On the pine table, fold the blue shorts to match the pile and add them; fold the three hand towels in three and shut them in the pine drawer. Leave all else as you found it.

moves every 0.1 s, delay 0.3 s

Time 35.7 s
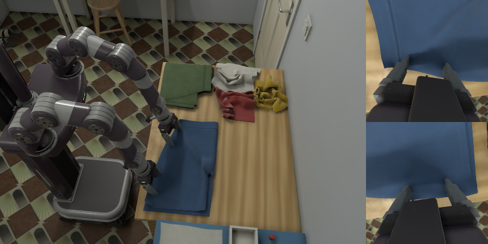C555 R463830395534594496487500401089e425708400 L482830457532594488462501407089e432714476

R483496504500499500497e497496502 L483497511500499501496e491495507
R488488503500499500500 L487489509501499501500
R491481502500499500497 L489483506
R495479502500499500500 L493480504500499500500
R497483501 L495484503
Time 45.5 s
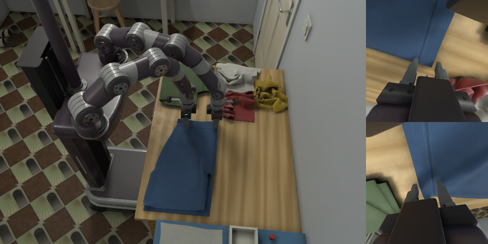C555 R499828476499600493491493401048e468711463 L533826473499600493499507600046e487719494

R499500500
R499501500 L499501499
R499502500 L499502499
R499502499 L499502500
R499502499 L499502500
R499502499 L499502500
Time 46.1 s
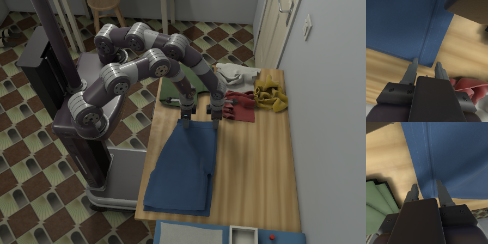C555 R499829476499600493491493401048e468711463 L533826473499600493499507600046e487720494

R499502500 L499502499
R499502500 L499502499
R499502500 L499502499
R499502499 L499502500
R499502499 L499502500
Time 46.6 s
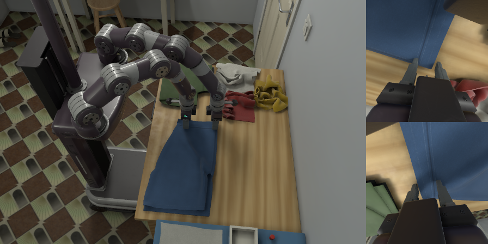C555 R499830476499600493491493401048e469713464 L533828473499600493499507600046e487721494

R499503499 L499502500
L499502499
R499502499 L499502499
R499502499
L499500500
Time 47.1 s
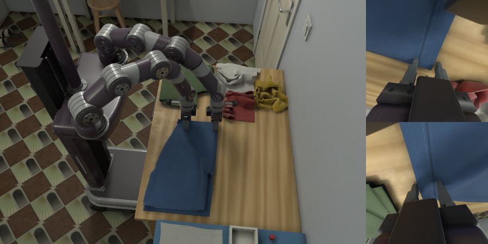C555 R499832476499600493491493401048e469714464 L533829473499600493499507600046e487723494

hold
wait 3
R499502499 L499501499
L499502499
L499502499
L500502500
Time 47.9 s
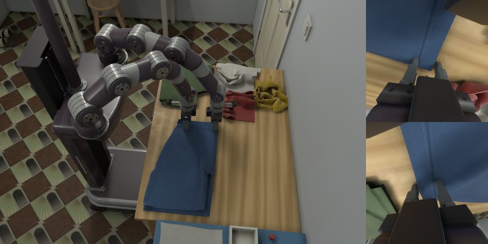C555 R499832476499600493491493401048e469714464 L533830473499600493499507600046e487724493

L500502500
L499502500
L499502499
L499502499
R499502499
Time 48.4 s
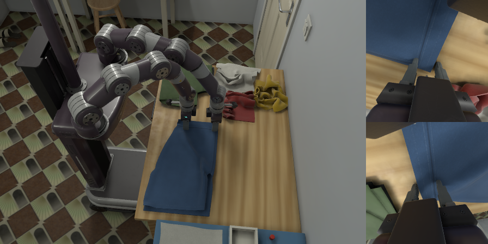C555 R499832476499600493491493401048e469714464 L533831473499600493499507600046e487725493

L499502500
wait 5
R499502499500500500495 L499502499500500500497
hold
R499502499500500500496 L499502499500500500497
hold
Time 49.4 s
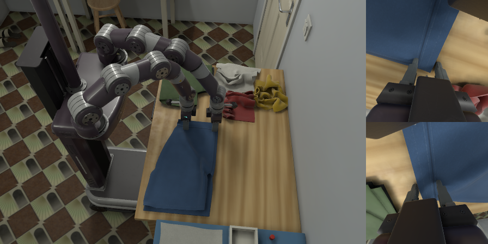C555 R499832476499600493491493401045e469714464 L533832473499600493499507600045e487725494

R499502499500500500496 L498502500500499500496
R499502499499500500500 L498502499
R499502499499500500496 L498503500500500500496
L498502500499500500500
R499502499500500500495 L498502500499500500496
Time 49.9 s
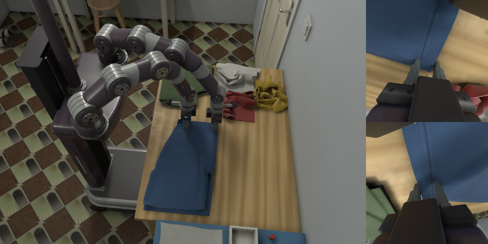C555 R499832476499600492491492401036e469715464 L533832472499600492499508600036e487725494

R499502499499500500500
R499502500499500500496 L499502500499500501496
R499502499499500500500
R499502499499500500496 L498503500499500500496
R498502499499500501500 L498502499499500500500
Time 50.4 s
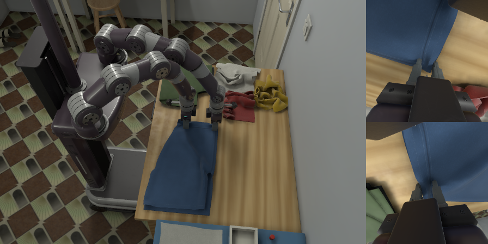C555 R499832475499599489490489401026e469715464 L533832472500599490499510599026e487725494

R498502499499500501495 L498502499498500500495
R499502499499500500500
R499503499498500500495 L499502500499500501496
R499502499 L499502499498500501500
R499502499499500500492 L499502500498500500492
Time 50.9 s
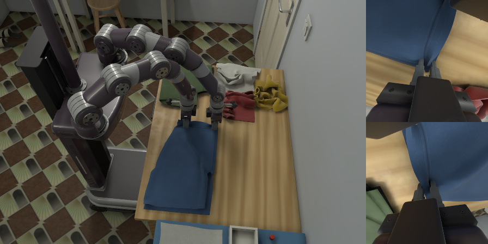C555 R498832475499599487491487401019e469715465 L533831472499599487499513599018e488725495

R498502499500500500492 L499502500499500500492
R498503499500500501494 L498503500500499500495
R498503499500500501494 L498502500501499500495
R498503499500500500494 L498503501501500500500
hold
